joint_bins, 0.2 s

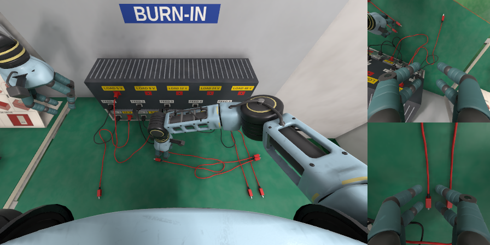R joints 72 -3 -108 78 75 -70 -81, 377 87 31, 0 0 -100, -97 22 0, 23, tips 19 -19 131, 19 20 131, -19 20 131, -19 -19 131. L joints 109 81 -88 116 102 -107 -28, 389 351 347, 0 0 -100, -42 91 0, 29, tips 19 23 131, 19 -23 131, -19 -22 131, -19 23 131. Torso joints 765. Base. Head 0 57. Camera 124 2 652, 55 0 -84, 0 -100 0

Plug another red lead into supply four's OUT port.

126 128 126 126 126 130 127 51 128 128 128 128 128 128 128 128 128 128 128 128 128 128 128 128 128 128 128 66 128 128 128 128 128 128 128 128 128 128 128 128 128 128 128 128 128 128
